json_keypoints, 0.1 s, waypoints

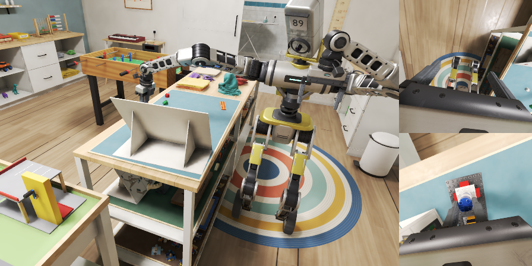R 242 -746 122, -2 -18 -98, -100 10 0, 30. L 398 67 347, 0 0 -100, 0 -100 0, 110. Base. Camera 1310 -65 667, -82 -27 -50, -34 94 5
{"right": {"points": [244.4, -724.4, 240.3, 267.1, -748.0, 122.2, 217.1, -743.0, 122.2]}, "left": {"points": [398.0, 67.0, 466.6, 398.0, 1.9, 346.6, 398.0, 131.9, 346.5]}, "base": [0.0, 0.0, 0.000]}

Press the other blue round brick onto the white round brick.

{"right": {"points": [243.7, -725.5, 226.8, 251.7, -747.7, 108.7, 231.4, -745.7, 108.7]}, "left": {"points": [397.9, 67.0, 466.6, 397.9, 1.9, 346.6, 397.9, 131.9, 346.6]}, "base": [0.2, 0.0, 0.000]}
